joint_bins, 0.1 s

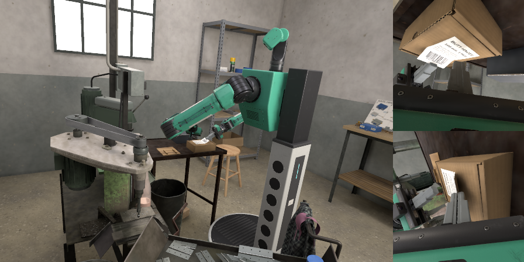R joints 69 35 -112 85 -9 18 -20, 591 -45 268, 16 85 -51, -9 -50 -86, 0. L joints 42 37 -68 98 57 -39 -6, 601 59 287, 37 -61 -70, 85 52 0, 0. Torso joints 651. Base. Camera -765 1164 836, 75 -60 -27, -60 -79 9

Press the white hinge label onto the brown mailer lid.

128 128 128 128 128 128 128 0 126 127 127 126 127 130 127 1 128 128 128 128
